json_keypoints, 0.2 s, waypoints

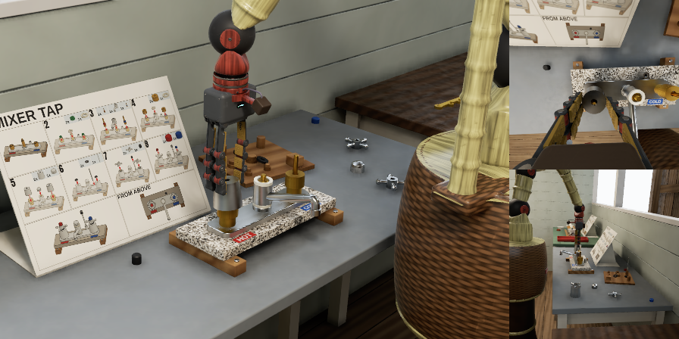R 365 377 155, 0 0 -100, 18 -98 1, 48. Base. Camera -808 1242 810, 72 -57 -40, -60 -80 4
{"arm": {"points": [364.9, 378.0, 274.9, 359.2, 411.0, 154.7, 371.4, 344.0, 155.1]}, "base": [0.0, 0.0, 0.000]}

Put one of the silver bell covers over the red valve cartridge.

{"arm": {"points": [365.5, 377.4, 275.4, 360.1, 406.5, 155.4, 370.8, 347.8, 155.5]}, "base": [0.1, 0.2, 0.000]}
